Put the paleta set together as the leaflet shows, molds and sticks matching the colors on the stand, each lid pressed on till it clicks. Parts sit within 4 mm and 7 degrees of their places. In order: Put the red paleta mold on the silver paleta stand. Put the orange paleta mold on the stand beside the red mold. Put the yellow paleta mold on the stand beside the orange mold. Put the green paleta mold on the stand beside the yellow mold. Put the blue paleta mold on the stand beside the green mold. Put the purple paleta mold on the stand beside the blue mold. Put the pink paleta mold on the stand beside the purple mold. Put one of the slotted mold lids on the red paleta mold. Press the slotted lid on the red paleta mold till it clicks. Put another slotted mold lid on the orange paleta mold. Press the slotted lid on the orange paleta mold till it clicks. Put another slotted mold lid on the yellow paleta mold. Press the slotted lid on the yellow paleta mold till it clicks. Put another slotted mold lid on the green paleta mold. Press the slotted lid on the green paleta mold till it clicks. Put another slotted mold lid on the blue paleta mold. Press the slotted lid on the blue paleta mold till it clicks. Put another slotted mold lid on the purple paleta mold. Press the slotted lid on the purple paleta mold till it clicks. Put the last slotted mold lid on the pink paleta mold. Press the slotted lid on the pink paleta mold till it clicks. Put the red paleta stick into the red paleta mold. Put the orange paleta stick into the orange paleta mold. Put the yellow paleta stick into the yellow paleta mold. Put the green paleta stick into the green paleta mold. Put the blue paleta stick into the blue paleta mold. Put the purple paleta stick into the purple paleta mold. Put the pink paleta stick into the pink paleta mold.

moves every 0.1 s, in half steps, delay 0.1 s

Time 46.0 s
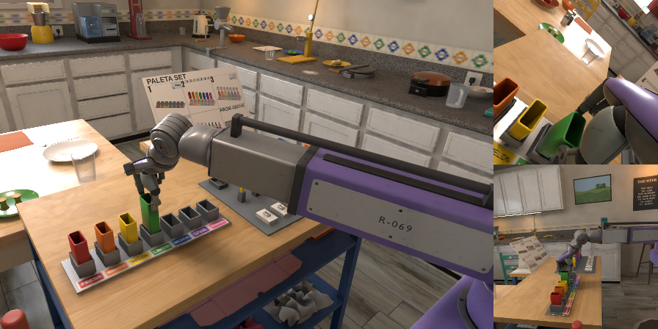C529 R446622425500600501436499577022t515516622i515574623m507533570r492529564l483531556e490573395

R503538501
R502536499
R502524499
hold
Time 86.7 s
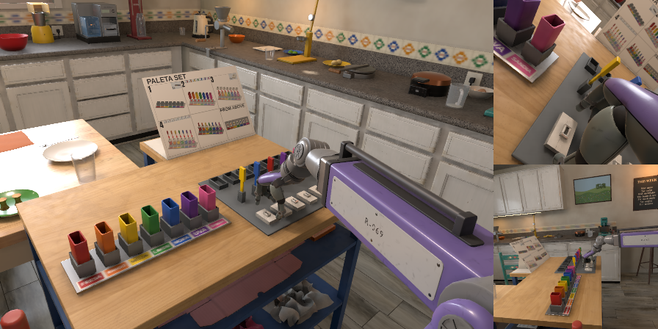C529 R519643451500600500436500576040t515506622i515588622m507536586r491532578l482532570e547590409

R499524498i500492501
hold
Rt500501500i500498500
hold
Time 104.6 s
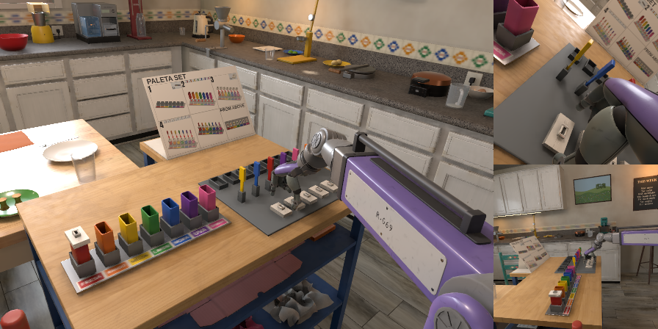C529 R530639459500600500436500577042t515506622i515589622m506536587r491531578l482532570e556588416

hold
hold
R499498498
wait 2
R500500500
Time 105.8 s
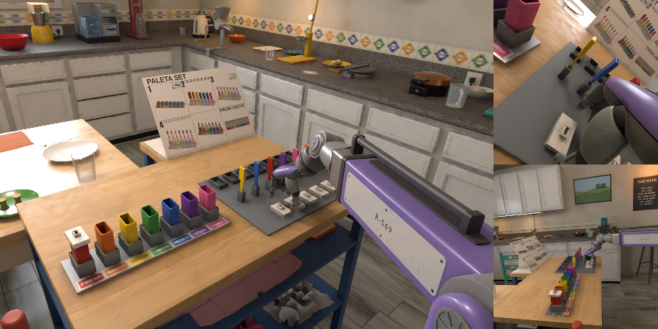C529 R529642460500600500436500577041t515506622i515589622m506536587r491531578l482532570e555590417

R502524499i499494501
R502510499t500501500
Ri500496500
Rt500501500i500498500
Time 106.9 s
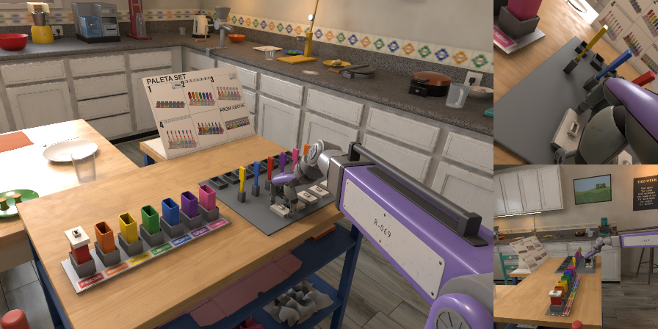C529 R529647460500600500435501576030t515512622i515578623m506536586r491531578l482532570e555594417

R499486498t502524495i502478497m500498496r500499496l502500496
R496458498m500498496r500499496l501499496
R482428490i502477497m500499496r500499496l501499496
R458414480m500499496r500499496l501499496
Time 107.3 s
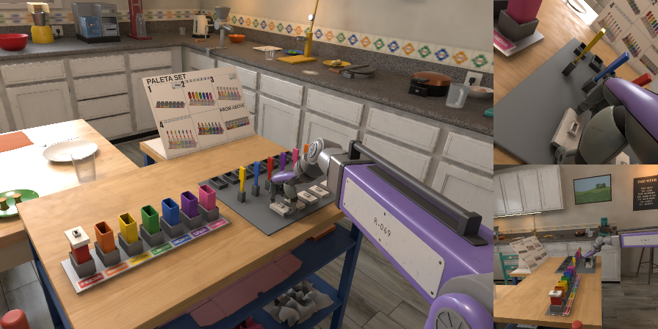C529 R528643460500600500435500576026t515514622i516578623m507533580r492530573l483531563e554589416

R432418466m500499496r500499496l501500496
R415432458498500501500m500499496r500499496
R401448450m500499496r500499496l500500498
R395464449m500499496r500500496l500500498
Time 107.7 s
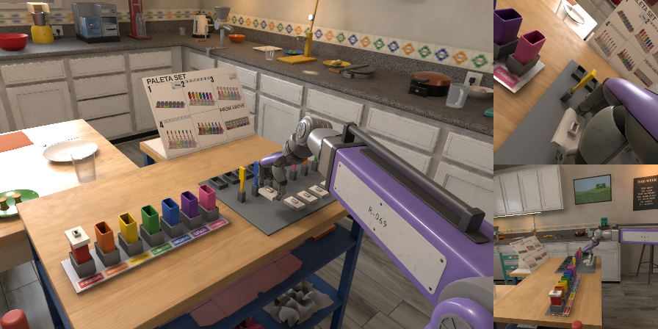C529 R515628454500600500435500576026t515514622i516579623m507532575r492528568l484530559e542578410

R391474447
R393480446m500501498r500500497l500501499
R393484446
R391484447m500501498r500500497
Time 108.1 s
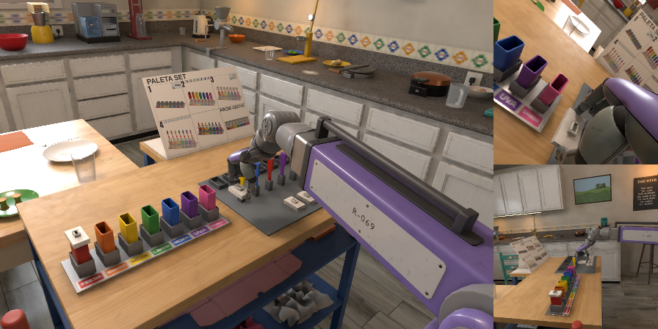C529 R494623443500600499436501576026t515514622i516579623m507532571r492528565l483531556e525574402

R391486447
R390486445498498501500
R393486446
R393484446
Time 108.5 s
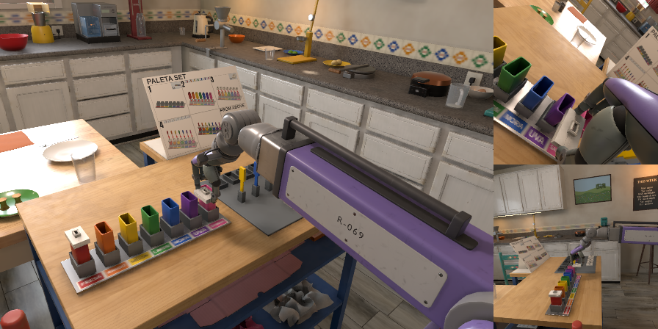C529 R473621433501600499435501576026t515514622i516579623m507533570r492528564l483531556e508572395

R393484446
R391486447
R391488447
R393490446
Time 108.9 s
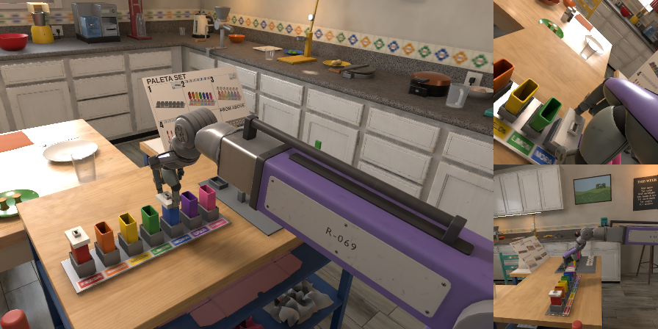C529 R452618423501600499435501576026t515514622i516579623m507533570r492528564l483531556e489570387

R394496447
R395504449497498502500
R408518455
R435530466
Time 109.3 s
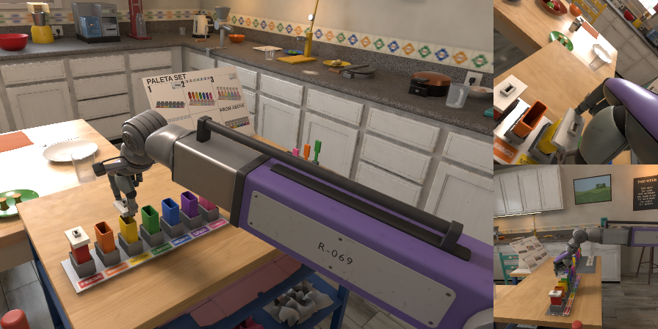C529 R434618414501600498435502576026t515514622i516579623m507533570r492528564l483531556e475570382

R465532480
R488518493
hold
R503498501501500502500
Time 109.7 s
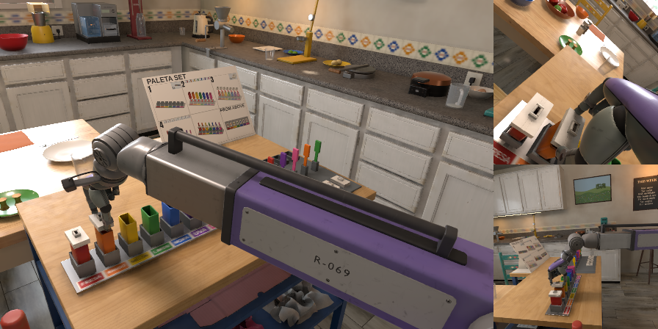C529 R424623409500600497435502576026t515514622i516579623m507533570r492528564l483531556e467574379

hold
hold
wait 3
R506498501
hold
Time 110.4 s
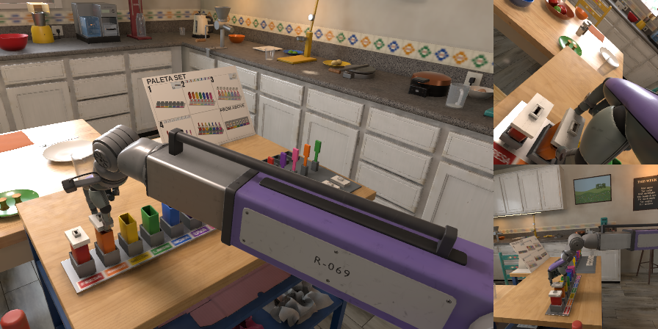C529 R424623409500600498434501576026t515514622i516579623m507533570r492528564l483531556e467574379

hold
hold
R504500495
R507506493502502499500
R507510493
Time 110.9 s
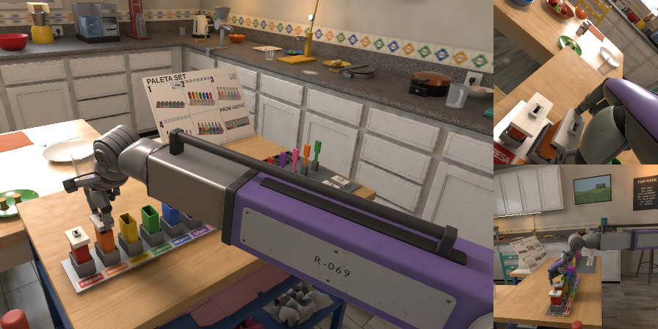C529 R425624409500600498435501576026t515514622i516579623m507533570r492528564l483531556e468575379

R505512497
R503512501
R503510501
hold
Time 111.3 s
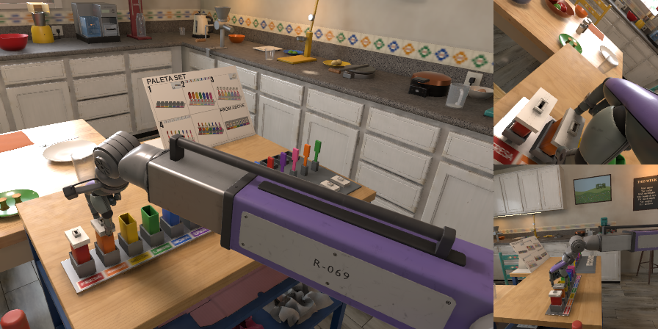C529 R425626408500600499435501576026t515514622i516579623m507533570r492528564l483531556e468577378

hold
hold
Rt502517497i501482498
Rt500506499i500494500r500500499
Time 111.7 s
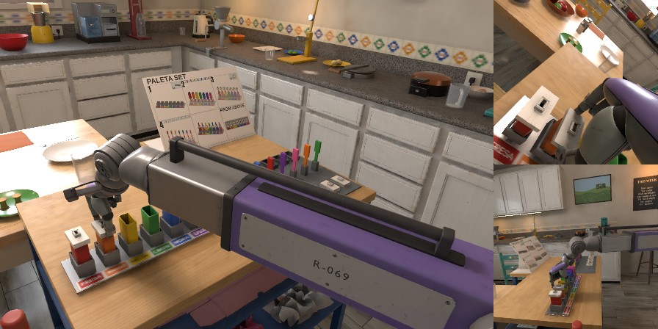C529 R425627408500600499435501576026t515514622i516579623m507533570r492528564l483531556e468577377

Rt500499500i500501500r500500501
Rr499500500
Rt500499500i501500500r500500499
Rt500499500r500500499
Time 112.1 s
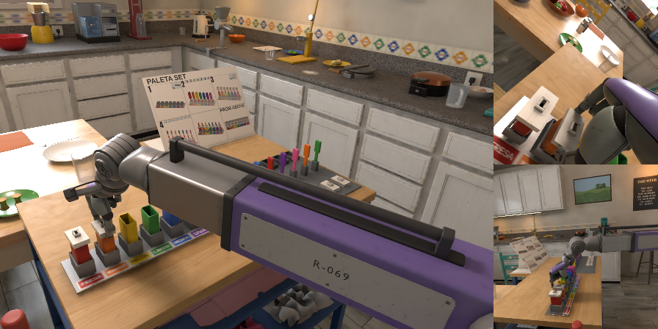C529 R425627408500600499435501576029t515513622i515581623m507533570r492528564l483531556e468577377

Rt500497500i500502500
Rt500495500i500504500
Rm500500501r500500501
Rt500498500i500502500m500501508r500501505l500500502
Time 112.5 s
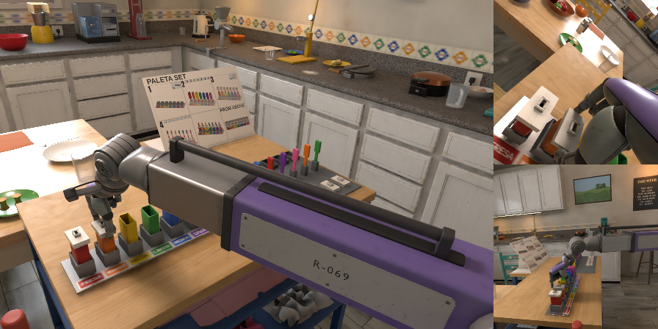C529 R425627408500600499435501576034t515509622i516584623m507533570r492528564l483531556e468577377

R503496501m500502509r500501505l499500507
R503482501i499501500m500502509r499503507l499500510
R501466502i499501500m500503508r499502509l500501507
R495458508t500501500m500502507l500501505
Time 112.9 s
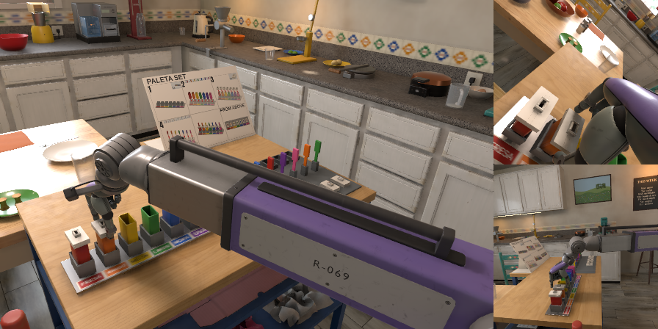C529 R425625408500600499435501576037t515508622i515585623m507534580r492530572l482531564e468575378

R490464514i500501500m500501505
R482476524l500501505
R476490530503500501500m499500502
R476504533503502501500r500500501l500501502
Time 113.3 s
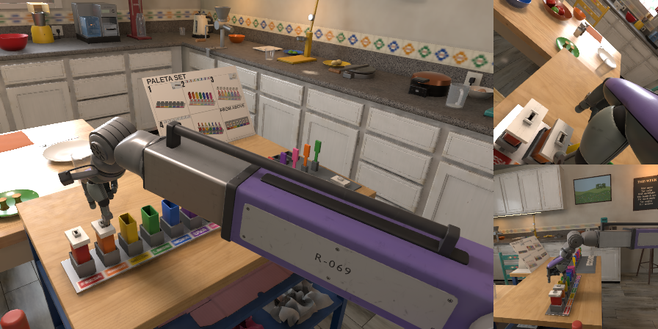C529 R423620411500600499435501576037t515508622i515586623m507536586r491531577l482532568e466571380

R481512526l500500501
R491518515
R497518507
R503518501
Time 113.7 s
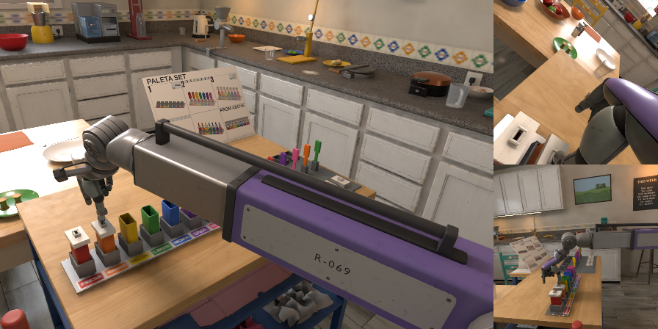C529 R419622416500600500436501577037t515509622i515586623m506536587r491531579l482532570e461573384

R503522501
hold
Rt500500501
hold
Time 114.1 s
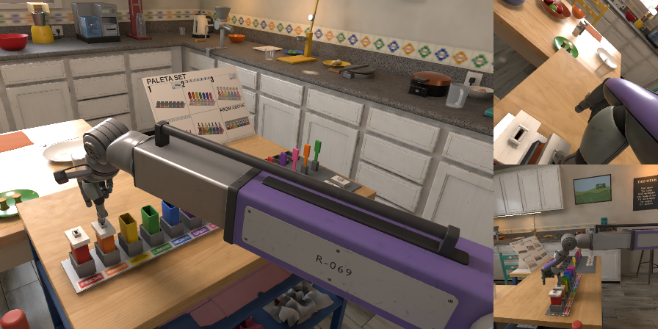C529 R419623415501600498436502577037t515509621i515586623m506536587r491531579l482532570e460574385

hold
R501490502
R508464505t500497501i500502500
R536444515t500496501i500503500
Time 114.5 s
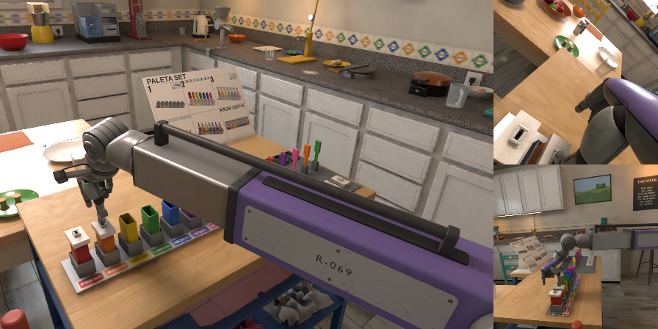C529 R419623416501600498436502577037t515509622i515586623m506536587r491531579l482532570e460574385

R571442528t500497500
R598464541
R612486547
R617504548
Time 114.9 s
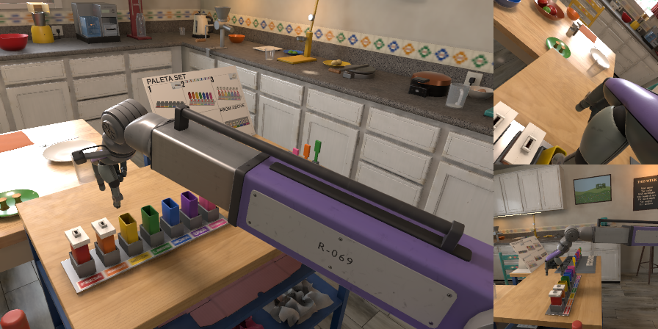C529 R429613420500600500436500577042t515506622i515589622m506536587r491531579l482532570e471566388

R618510549
R618514549
R618516549
R618518549
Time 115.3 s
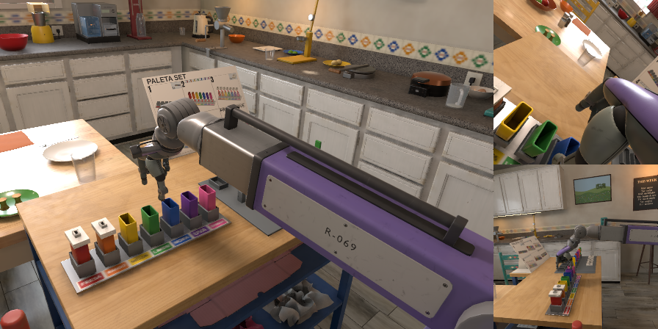C529 R454616431500600500436500577042t515505622i515589622m506536587r491531579l482532570e496569396

R615518549
R617518550
R617518550
R615518549
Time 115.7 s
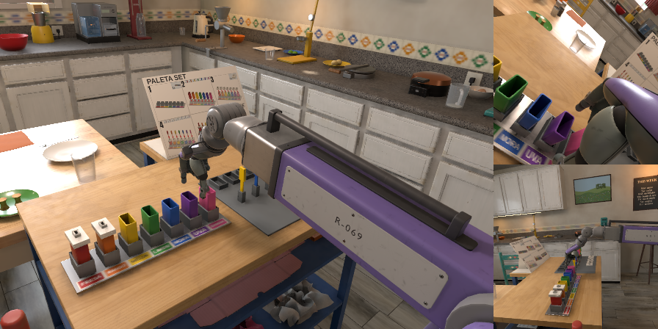C529 R473619439500600500436500577042t515505622i515589622m506536587r491531579l482532570e510571401

R617518548
R617518548
R617518548
R617518550
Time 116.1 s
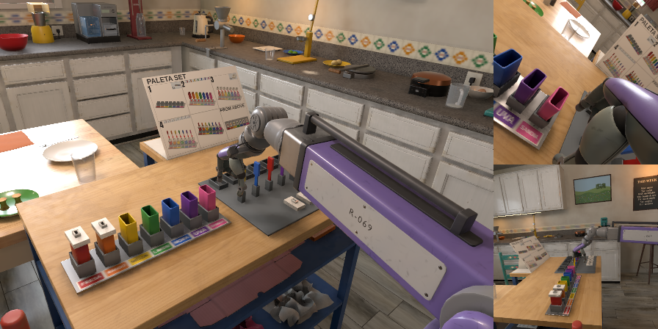C529 R498623450499600500436500577042t515505622i515589622m506536587r491531579l482532570e533575410

R615520549
R615522549
R614528547
R612534547
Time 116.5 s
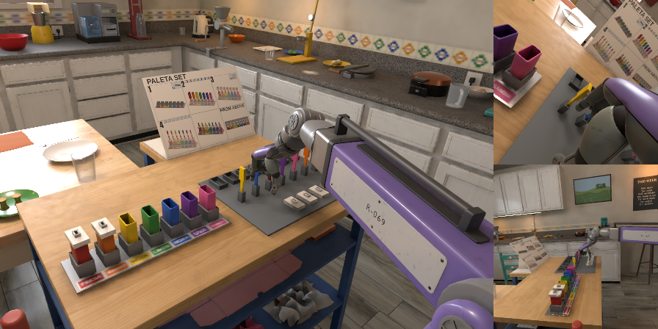C529 R518627459499600500436500577042t515505622i515589622m506536587r491531579l482532570e546578416

R605542544
R581548533
R553548523
R525534510
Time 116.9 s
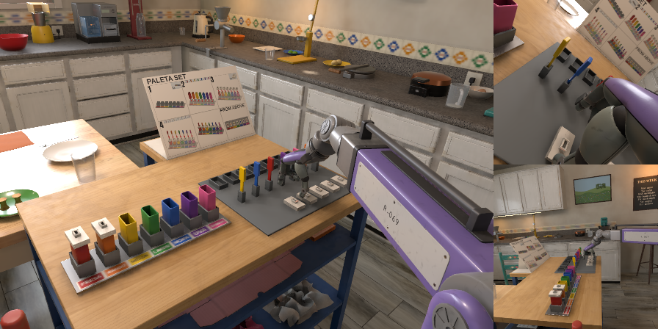C529 R537635467499600500436500577042t515505622i515589622m506536587r491531579l482532570e562584423

hold
hold
hold
hold
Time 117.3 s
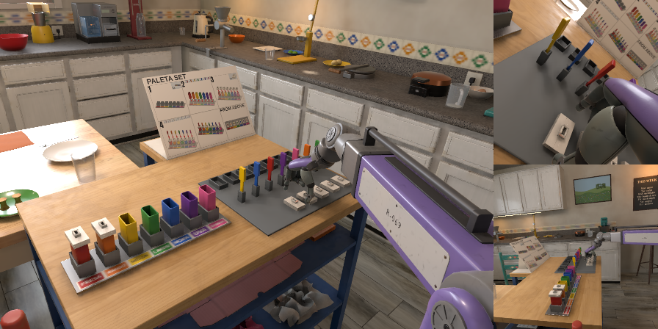C529 R540639468500600500436500577042t515505622i515589622m506536587r491531579l482532570e564588425

hold
R499500498
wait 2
R499498498
hold
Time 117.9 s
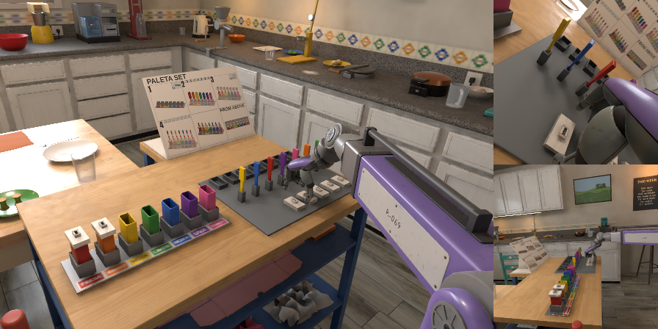C529 R540639468500600500436500577042t515505622i515589622m506536587r491531579l482532570e564588424

R500498500
R500502500
R499516503
R497532507t500503500i500498500
R499540506t500506500i500495501
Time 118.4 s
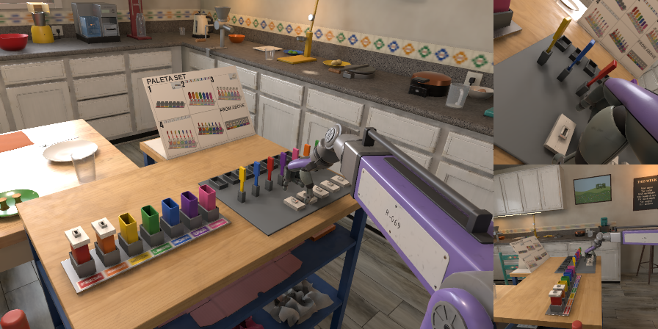C529 R540641468500600500436500577042t515505622i515589622m506536587r491531579l482532570e563590425

R499536503i500494501
R500522500t500502500i499493501
hold
Rt500500499
